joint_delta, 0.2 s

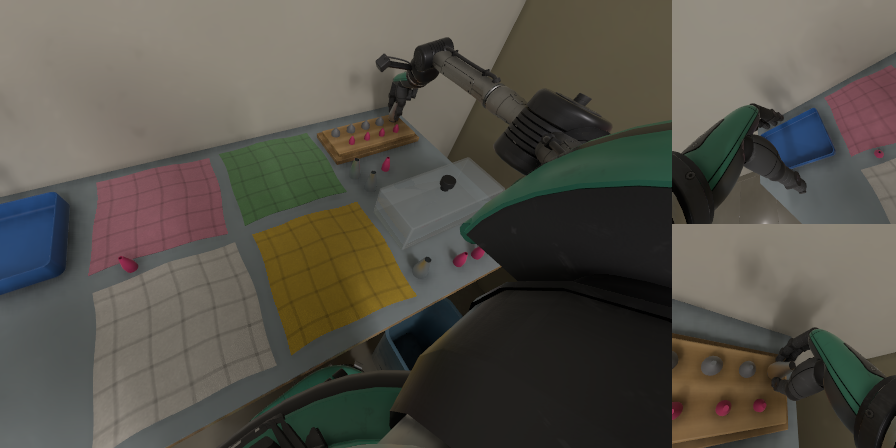R joints 62 60 -49 48 60 -50 18, 588 -633 52, 0 -1 -100, 86 -52 0, 22, tips 15 26 125, 23 64 126, 7 63 125, -10 43 56, -22 42 51. L joints 57 27 -13 107 32 -112 20, 546 241 276, 0 0 -100, -100 0 0, 96, tips 15 12 123, 21 -106 124, 4 -106 125, -13 -107 122, -28 -104 102. Torso joints 258. Base. Head -36 49. Camera 110 -46 482, 45 -38 -80, -58 -81 6

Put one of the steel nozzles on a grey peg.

R498496500494499505499485t502510498i499492498m500497499r500499500l501499500 B500500500
